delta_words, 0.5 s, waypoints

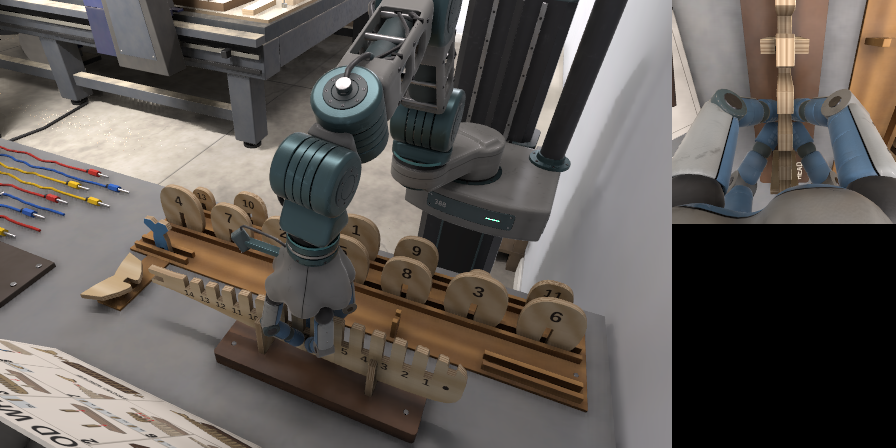R -24 494 373, -4 100 2, 93 3 38, 13, tips 0 -16 156, 16 0 156, 0 17 156, -16 0 155. Base. Camera 578, 2 63 78, 100 -3 0

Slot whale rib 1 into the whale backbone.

R down 2 tipaway 0 open 75t500437505i532500506m500517501r483500500 B500500500
